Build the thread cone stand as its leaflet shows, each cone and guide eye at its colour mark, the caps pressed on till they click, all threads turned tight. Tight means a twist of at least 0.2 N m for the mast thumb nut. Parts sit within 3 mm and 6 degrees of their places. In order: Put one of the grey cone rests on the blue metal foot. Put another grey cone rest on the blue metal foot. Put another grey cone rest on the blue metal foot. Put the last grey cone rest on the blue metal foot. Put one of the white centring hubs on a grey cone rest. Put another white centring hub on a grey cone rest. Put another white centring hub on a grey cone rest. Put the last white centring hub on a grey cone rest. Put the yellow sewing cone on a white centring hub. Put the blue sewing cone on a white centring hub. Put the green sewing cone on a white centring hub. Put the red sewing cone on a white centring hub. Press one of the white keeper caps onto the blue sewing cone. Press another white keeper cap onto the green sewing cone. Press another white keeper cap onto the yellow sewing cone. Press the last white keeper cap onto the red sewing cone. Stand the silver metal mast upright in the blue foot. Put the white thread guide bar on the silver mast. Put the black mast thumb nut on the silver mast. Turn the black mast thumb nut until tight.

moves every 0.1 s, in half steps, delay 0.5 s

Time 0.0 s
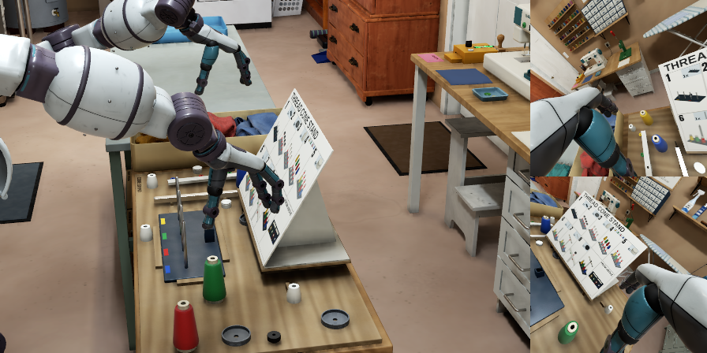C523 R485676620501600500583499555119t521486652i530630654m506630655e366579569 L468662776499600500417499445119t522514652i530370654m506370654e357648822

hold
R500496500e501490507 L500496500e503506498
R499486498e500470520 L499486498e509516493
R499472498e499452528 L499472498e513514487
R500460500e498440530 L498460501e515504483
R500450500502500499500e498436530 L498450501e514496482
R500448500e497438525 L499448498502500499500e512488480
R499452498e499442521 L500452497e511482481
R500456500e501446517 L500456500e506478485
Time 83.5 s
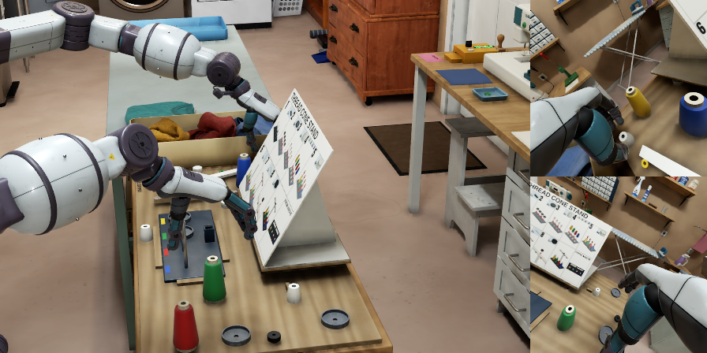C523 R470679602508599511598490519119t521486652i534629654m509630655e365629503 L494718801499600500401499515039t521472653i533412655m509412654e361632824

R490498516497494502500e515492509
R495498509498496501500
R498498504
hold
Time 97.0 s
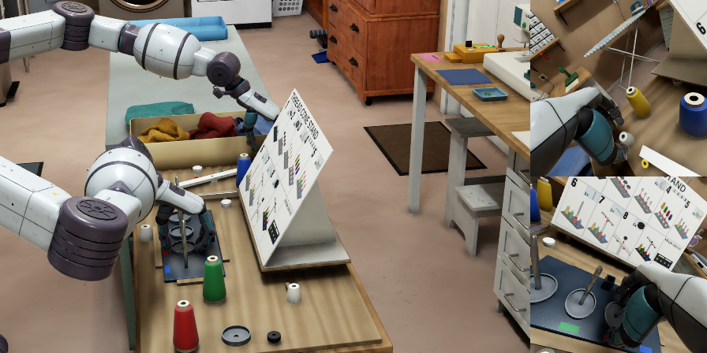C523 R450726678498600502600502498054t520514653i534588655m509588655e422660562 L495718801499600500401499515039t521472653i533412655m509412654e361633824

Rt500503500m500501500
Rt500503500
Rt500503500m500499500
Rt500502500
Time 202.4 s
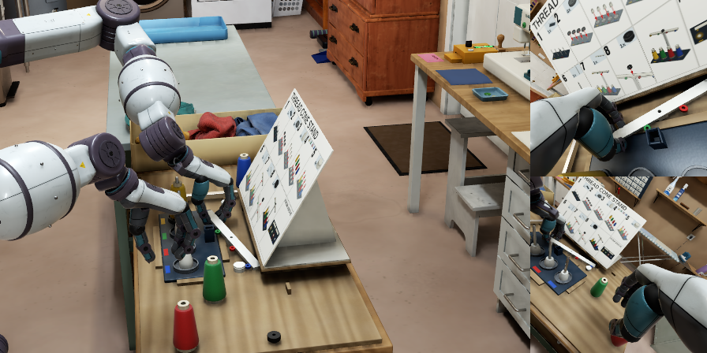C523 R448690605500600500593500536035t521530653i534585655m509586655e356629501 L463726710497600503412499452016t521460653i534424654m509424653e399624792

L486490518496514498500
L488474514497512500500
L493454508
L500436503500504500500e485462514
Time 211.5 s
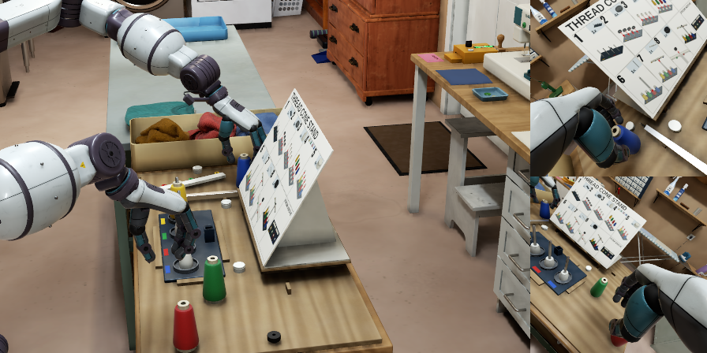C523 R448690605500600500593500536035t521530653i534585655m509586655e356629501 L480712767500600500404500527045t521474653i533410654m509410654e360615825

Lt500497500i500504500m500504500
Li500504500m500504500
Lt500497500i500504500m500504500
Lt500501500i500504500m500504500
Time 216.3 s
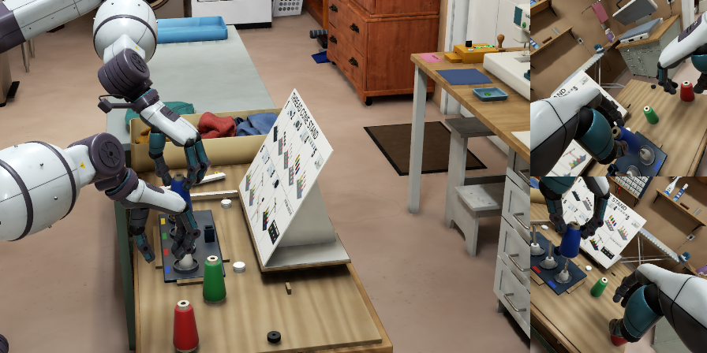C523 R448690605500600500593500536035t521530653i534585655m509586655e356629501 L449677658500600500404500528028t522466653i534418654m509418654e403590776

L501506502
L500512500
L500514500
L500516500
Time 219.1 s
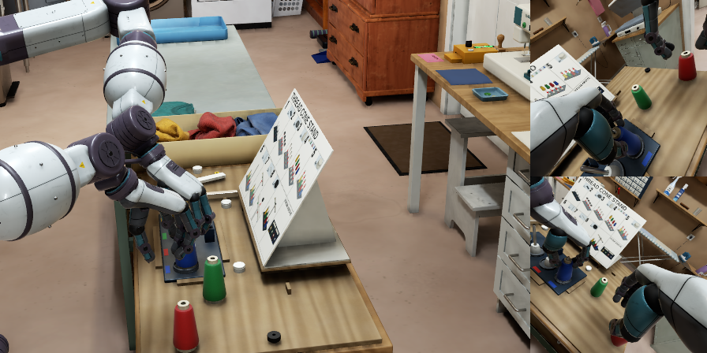C523 R447690605500600500593500536035t521530653i534585655m509586655e356630501 L450709659500600500404500528028t521467653i533419654m509418654e410610773

Lt500506500i500492500m500493500
Lt500508500i500492500
Lt501505501i500495501m500496501
hold
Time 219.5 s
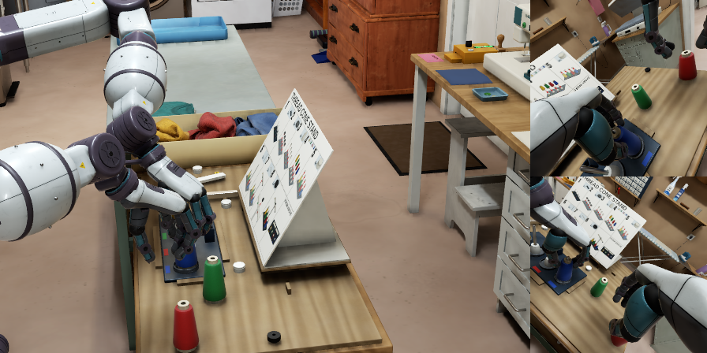C523 R448690605500600500593500536035t521530653i534585655m509586655e356630501 L450709659500600500404500528032t521469653i534417654m509417654e410610773

Lt500499500
Lt500499500
hold
hold
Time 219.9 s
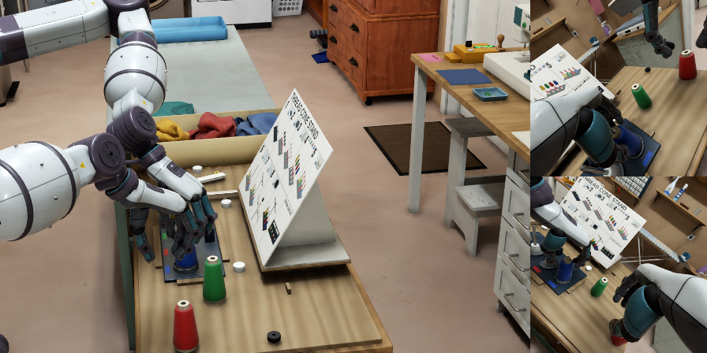C523 R448690605500600500593500536035t521530653i534585655m509586655e356630501 L450709659500600500404500528045t521475653i534410654m509410654e410611773

L500472500
L500444500e492458499
L498428501e487444503
L495434506500498500500e483450511
L491446535500496500500
L483468566501496502500
L478478588500496500500e446488577
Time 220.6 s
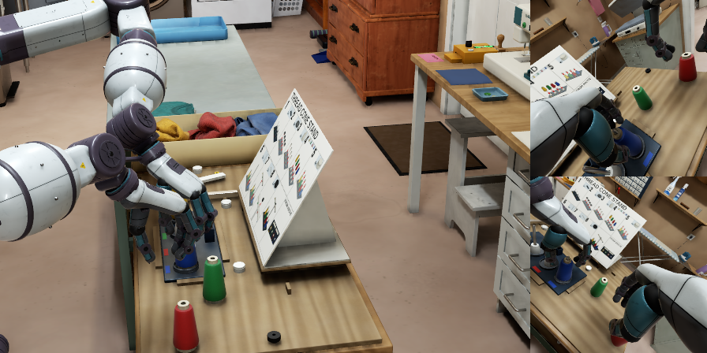C523 R448690605500600500593500536035t521530653i534585655m509586655e356630500 L451705659500600500404500528046t521475653i534409655m509409655e410610773

L474484599500494500500e437488585
L473488602500494500500e429492588
L473490602501494502500e424496587
L473492602501494502500e418498584
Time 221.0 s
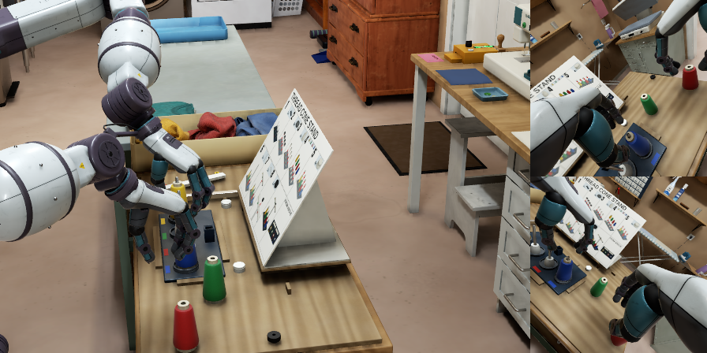C523 R447690604500600500593500536035t521530653i534585655m509586655e356629501 L449693663500600501404500527046t521475653i534409655m509409655e406599777

L474494604501494502500e415506579
L473494605501494502500e408510580
L472496603501494502500e404512575
L472496603500494500500e396512571
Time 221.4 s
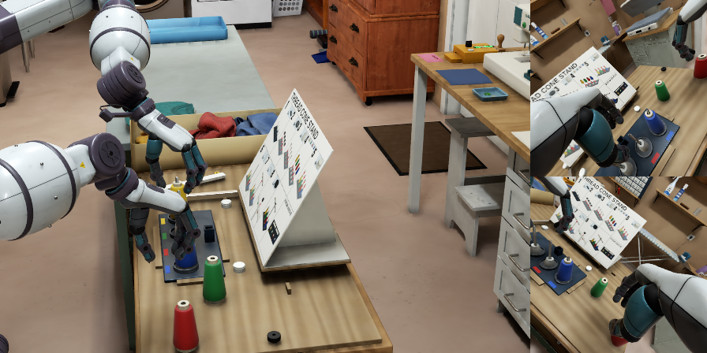C523 R447690605500600500593500536035t521530653i534585655m509586655e356629501 L444689684501600500403501523046t521475653i534409655m509409655e393597795

L473496602500494500500e392520567
L474498604501492502500e393526558
L474498604501492502500e388528555
L473500605501494502500e386532546
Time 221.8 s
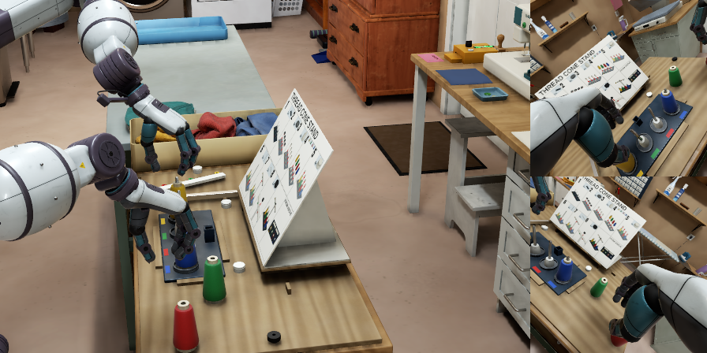C523 R448690605500600500593500536035t521530653i534585655m509586655e356629500 L438688706500600500402500519046t521475653i534409655m509409655e374599813

L473500602500494500500e380550545
Re500502500 L472502603500494500500e380560535
L473504605503494500500
L472508601501494502500
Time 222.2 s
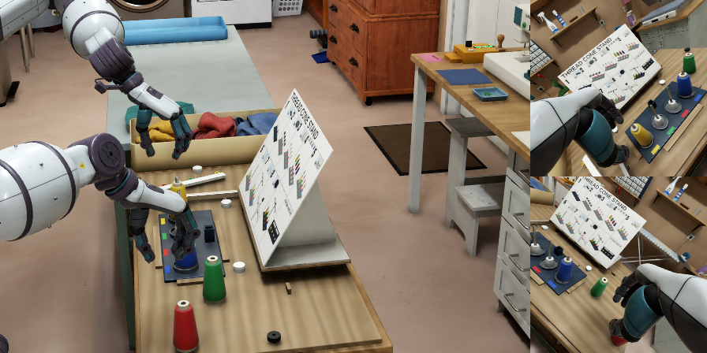C523 R447690605500600500593500536035t521530653i534585655m509586655e356629500 L432687728500600500401500514046t521475653i534409655m509409655e351603827

L477504591500494500500
L483512566
L491510537503498500500
L498506514503498500500
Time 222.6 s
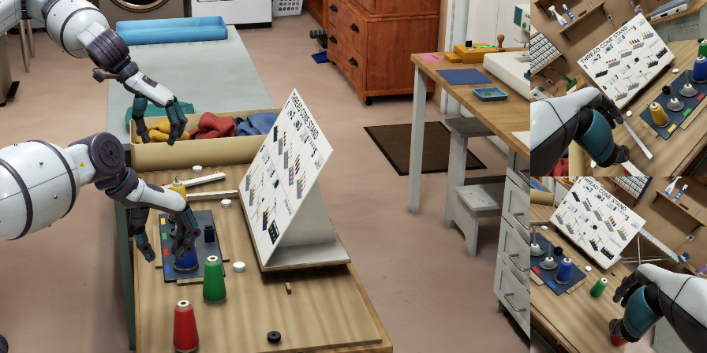C523 R447690605500600500593500536035t521530653i534585655m509586655e356629500 L426688750500600500400500510046t521475653i534409655m509409655e326613837

hold
hold
hold
R514502517t500498501i500502500m500502500
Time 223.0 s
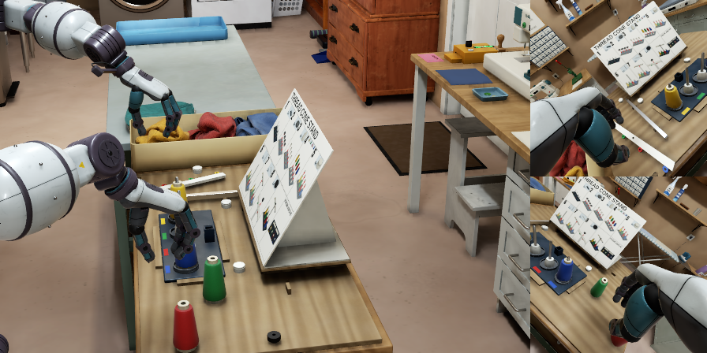C523 R447690605500600500593500536035t521530653i534585655m509586655e356630500 L422689766500600500400500507046t521475653i534409655m509409655e305623839

R530506535t500495501i500505500m500505500
R546512553t500496500
R556516563
R561520569
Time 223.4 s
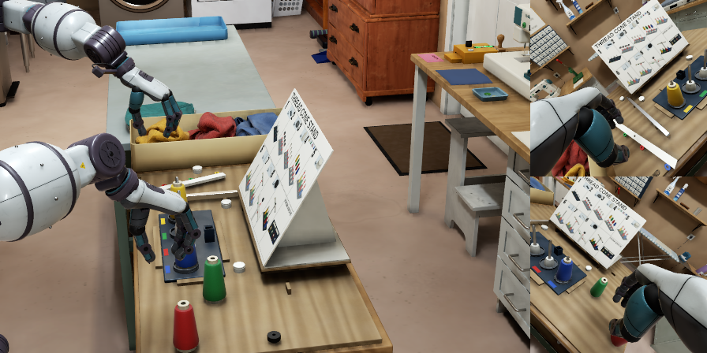C523 R448690605500600500593500536035t521530653i534585655m509586655e356630500 L422690767500600501400500506046t521475653i534409655m509409655e304623839

R559522568
R550524557
R538526546e553516535
R524524527
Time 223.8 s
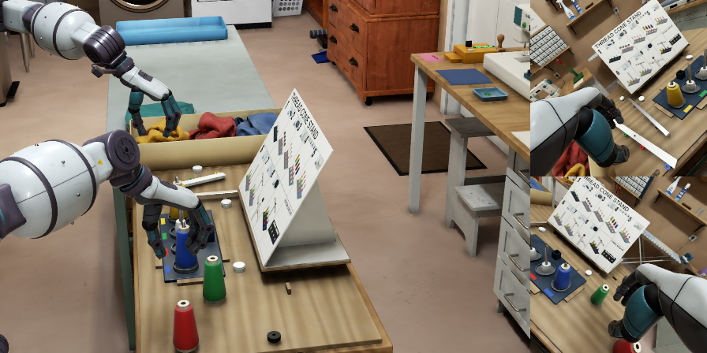C523 R454691613500600500593500536043t521526653i534590655m509590655e366632504 L422690767500600501400500506046t521475653i534409655m509409655e304623839

R509520511
R500514500
hold
hold
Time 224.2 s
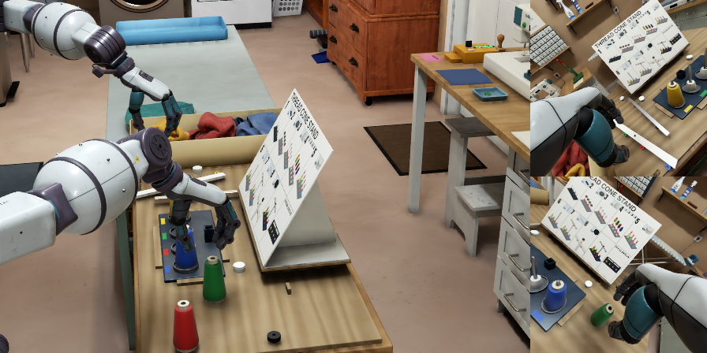C523 R466696626499600500593501536044t521526653i534590655m509591655e384638514 L422690768500600501400500506046t521475653i534409655m509409655e304623839

hold
R500512500501498502500
R500526497
R500540497
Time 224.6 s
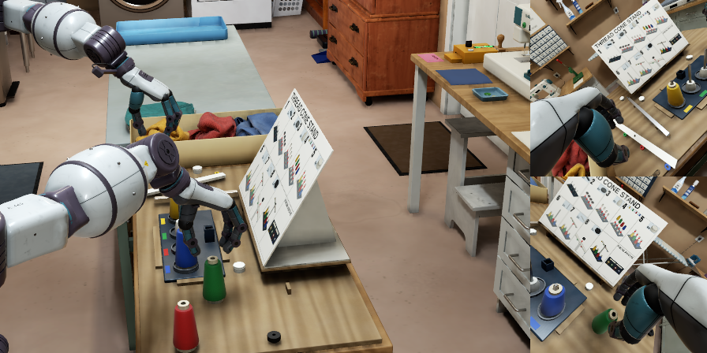C523 R468700628500600500593500536044t521526653i534590655m509591655e388640517 L422690767500600501400500506046t521475653i534409655m509409655e304623839

R502544499
R500538500
R498526501
R500512500
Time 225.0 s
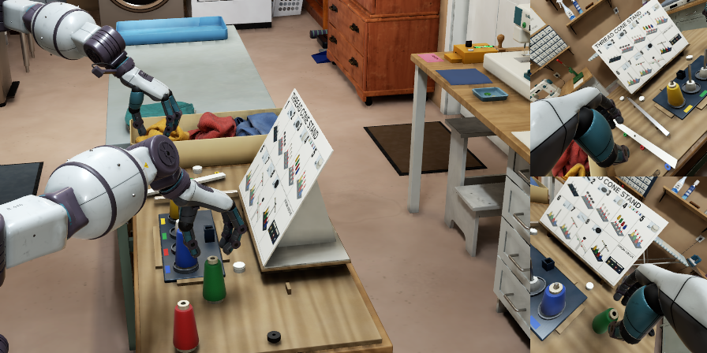C523 R468702628500600500593500537044t521526653i534590655m509591655e388640517 L422690767500600501400500506046t521475653i534409655m509409655e304623839

hold
hold
Rt500502500i500498500m500498500
Rt500506500i500495500m500494500
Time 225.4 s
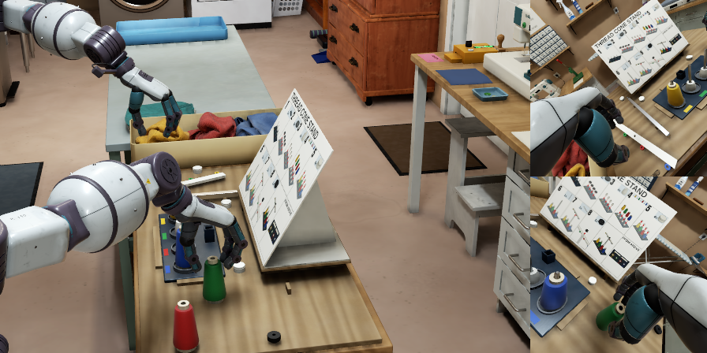C523 R468710628499600500593500537044t521526653i534590655m509591655e388643517 L422690767500600501400500506046t521475653i534409655m509409655e304623839

Ri500495500
Ri500495500m500494500
Rt500503500i500495500m500494500
Rt500503500i500495500m500494500
Rt500502499i500499499m500498499
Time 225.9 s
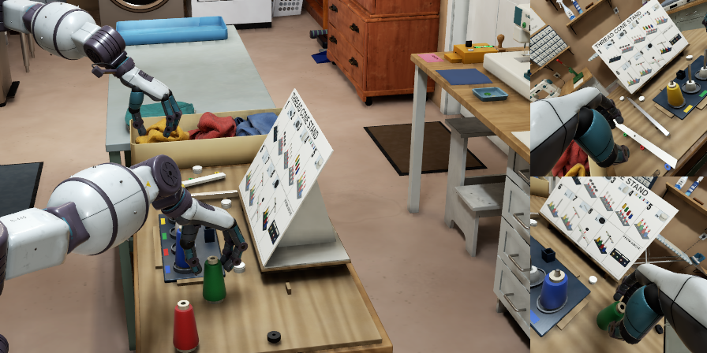C523 R468711628500600500593500537042t521527653i534589655m509590655e388644517 L422690767500600501400500506046t521475653i534409655m509409655e304623839

Rt501509498i499497499m499497498
Rt501516496i499494498m499494497
Rt501517496i499492498m499493497
Rt501516496i499491498m500492497
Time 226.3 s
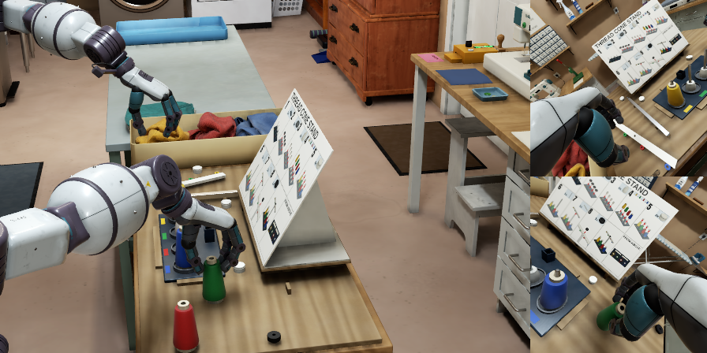C523 R468711628500600500593500537031t521531653i534583655m509583655e388644517 L422690767500600501400500506046t521475653i534409655m509409655e304623839

Rm500491497
hold
hold
R500472500
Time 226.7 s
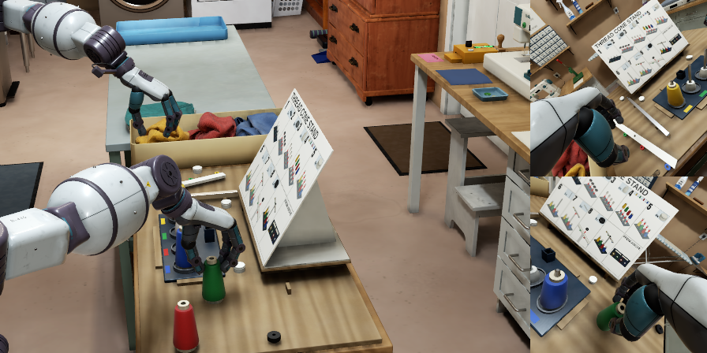C523 R468711628500600500593500537029t522533653i534583654m509582654e388644517 L422690767500600501400500506046t521475653i534409655m509409655e304623839

R498442501e502474496
R498414507e506464498
R495404516
R488404537
R482416558
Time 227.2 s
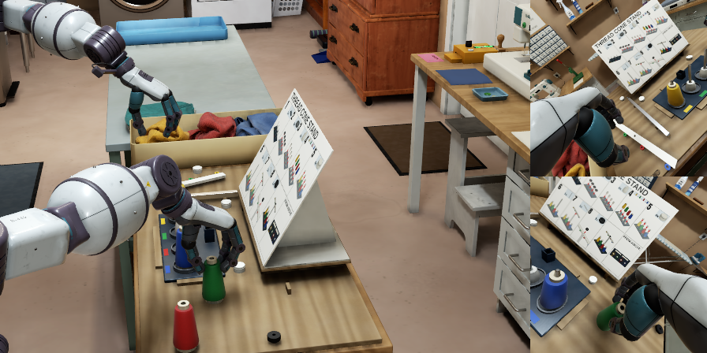C523 R468711628499600500593500537028t522533653i534582654m509582654e388644517 L422690767500600501400500506046t521475653i534409655m509409655e304623839

R477432574
R472442585e563484552
R467456591e568484561
R468462596e570488567
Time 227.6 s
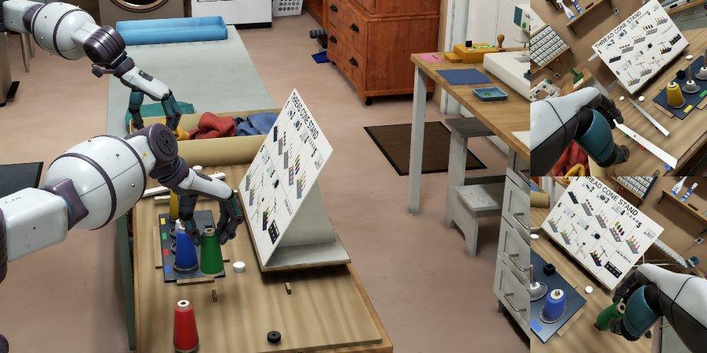C523 R467692630500600501593500537028t522533653i534582654m509581654e389638517 L422690767500600501400500506046t521475653i534409655m509409655e304623839

R467472597e572494579
R465478598e570494583
R466484600499500498500e569494588
R466488600e566496591
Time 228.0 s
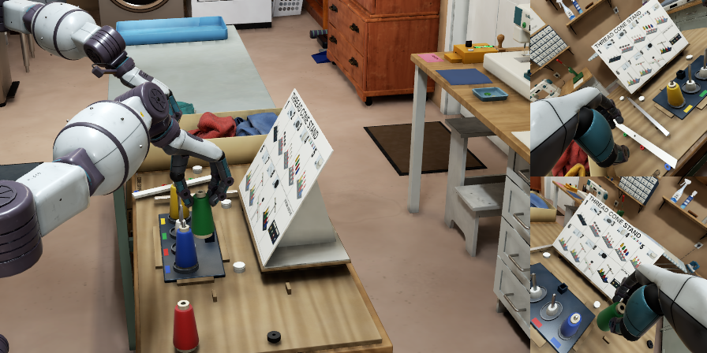C523 R462678646500600501593500537028t522533653i534582654m509581654e399635525 L422690767500600501400500506046t521475653i534409655m509409655e304623839

R465494601t500516496m500492497e562498599
R466500600e556498601
R469506593e548502597
R472512581e537506583
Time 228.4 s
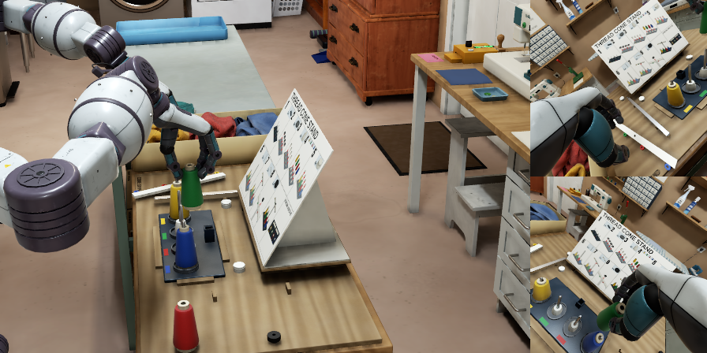C523 R455673667500600500593500537028t522533653i534582654m509581654e414633540 L422690767500600501400500506046t521475653i534409655m509409655e304623839

R481514550e522508557
R492516522e508508524
R498512504
hold
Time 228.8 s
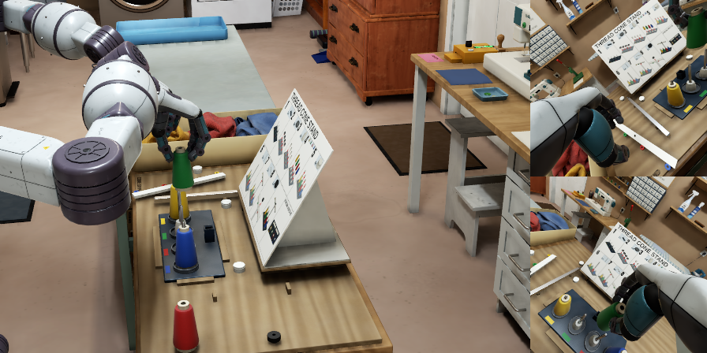C523 R448672688500600500593500537028t522533653i534582654m509582654e427632560 L422690767500600501400500506046t521475653i534409655m509409655e304623839

hold
hold
hold
hold
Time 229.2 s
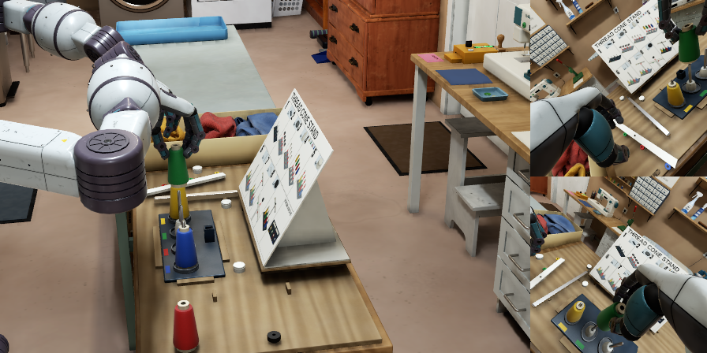C523 R445675697500600500593500537028t522533653i534582654m509582654e433634573 L422690768500600501400500506046t521475653i534409655m509409655e304623839

hold
R499500498
R497502500
R498506501
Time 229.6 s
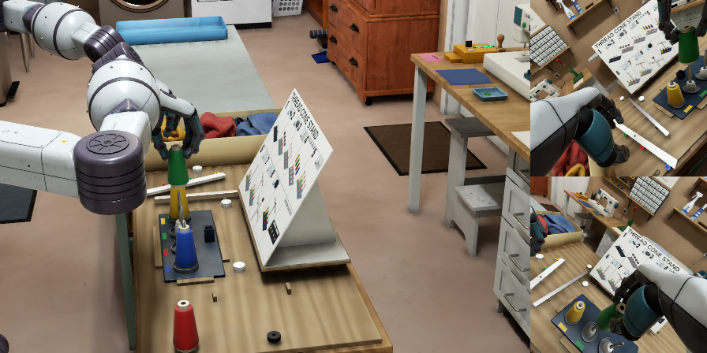C523 R445675697500600500593500537028t522533653i534582654m509582654e433634573 L422690767500600501400500506046t521475653i534409655m509409655e304623839

R500512500
R500514500
R500516500
R500516500
R500514500
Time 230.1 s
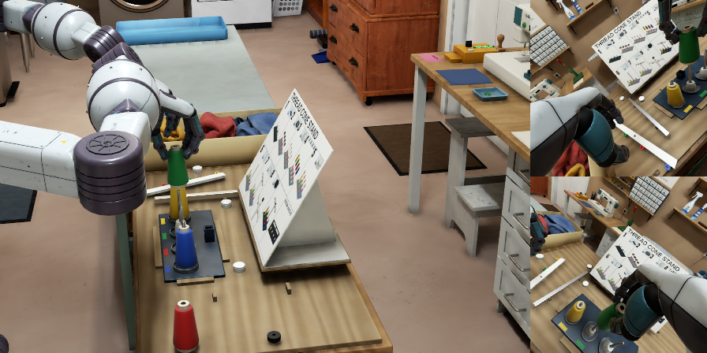C523 R445676697500600500593500537028t522533653i534582654m509582654e432634573 L422690767500600501400500506046t521475653i534409655m509409655e304623839

R500508500
hold
hold
hold
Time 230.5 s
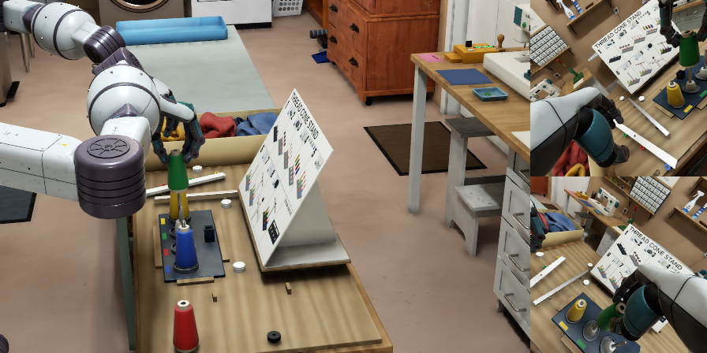C523 R445679697500600500593500537028t522533653i534582654m509582654e432636573 L422690767500600501400500506046t521475653i534409655m509409655e304623839

R500516500
R501534502
R501556502e496526498
R498570501t499516496e495532497 L500500500
R499576498e492540496
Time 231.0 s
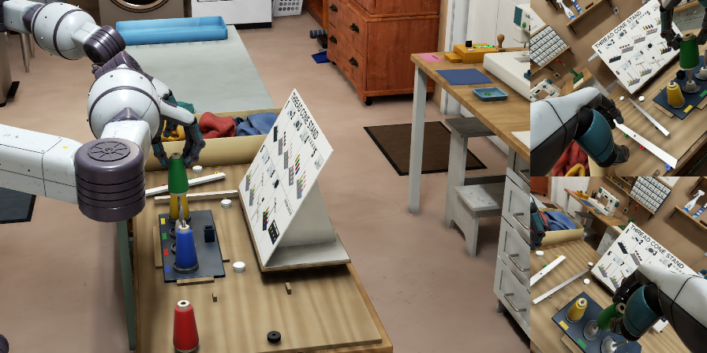C523 R445680697500600500593500537028t522533653i534582654m509582654e432637572 L422690767500600501400500506046t521475653i534409655m509409655e304623839

R499576498e492542496
R500560500
R500548500
R500532500
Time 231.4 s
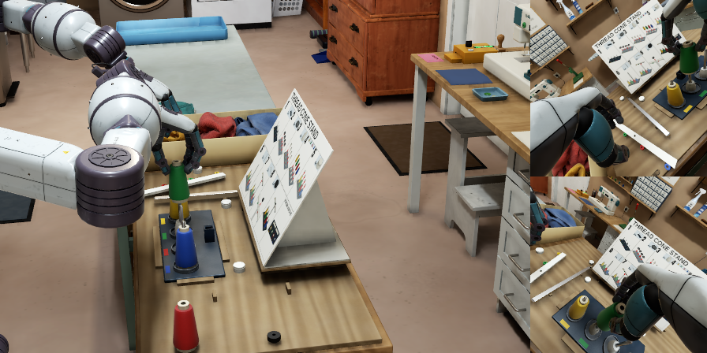C523 R445687698500600500593500537028t522533653i534582654m509582654e432641572 L422690767500600501400500506046t521475653i534409655m509409655e304623839

R499522498
R500508500
Rt500512497i499494498m500494498
Rt500504499i500498499m500498499
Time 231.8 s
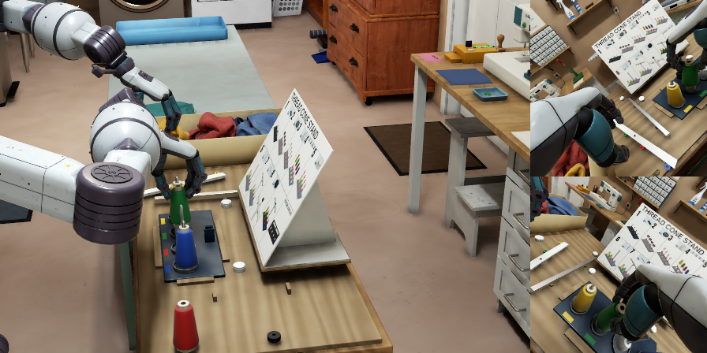C523 R445702697500600500593500537028t521533653i534582654m509582654e430649572 L422690767500600501400500506046t521475653i534409655m509409655e304623839

Rt500499500i500501500m500501500
hold
R500500500t500499500i500501500m500501500
Ri500501500m500501500
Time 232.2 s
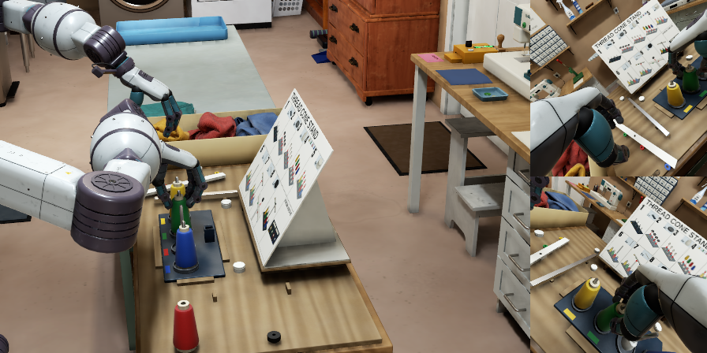C523 R445707697500600500593500537028t520533653i534582654m509582654e429652572 L422690767500600501400500506046t521475653i534409655m509409655e304623839

Rt500497500i500503500m500503500
Rt500493500i500506500m500507500
Rt501494500m500506500
Rt501497500
